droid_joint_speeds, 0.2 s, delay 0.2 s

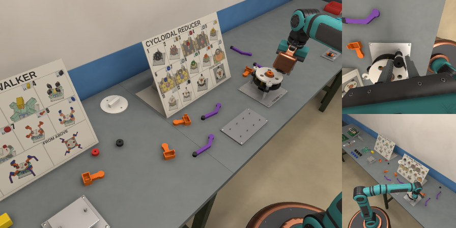R joints 13 -3 103 0 80 -136, 608 -132 106, 0 -1 -100, -84 -54 0, 32. Base. Camera -38 772 741, 63 -36 -69, -43 -90 7

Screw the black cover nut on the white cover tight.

[0.00, 0.00, -0.01, 0.00, 0.02, 0.99, 1.00, 0.000, 0.000, 0.00]
